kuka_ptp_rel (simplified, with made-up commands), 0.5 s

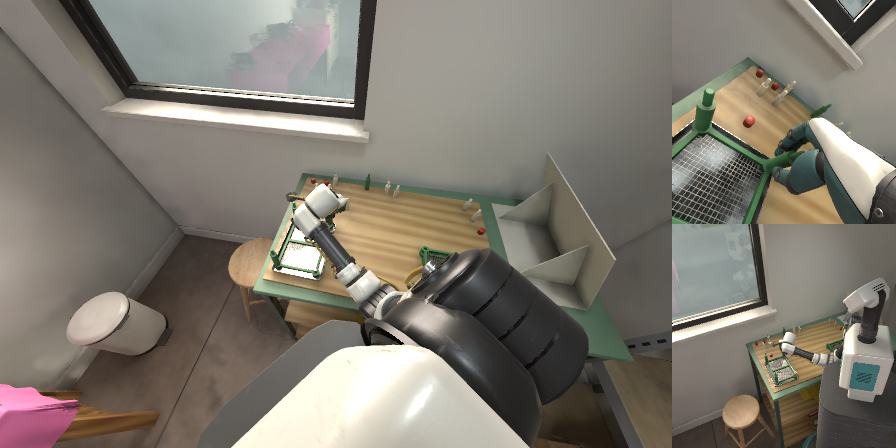R joints 10 10 98 -20 -86 51, 460 -370 85, 0 -1 -100, 59 -81 1, 12, tips 15 32 124, 24 60 125, 7 59 126, -10 43 56, -22 42 51. Torso joints 409. Base. Head -40 52. Camera 53 -52 705, 47 -40 -79, -64 -77 0

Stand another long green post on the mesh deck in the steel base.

PTP_REL {A1 -0.46, A2 -0.11, A3 -1.00, A4 -0.17, A5 1.34, A6 0.56}
GRIP(0.0)
SET_thumb({thumb_x -0.2, thumb_y 1.8, thumb_z -1.0})
SET_index({index_x 0.2, index_y -1.0, index_z 0.0})
SET_middle({middle_x 0.1, middle_y -1.8, middle_z -1.2})
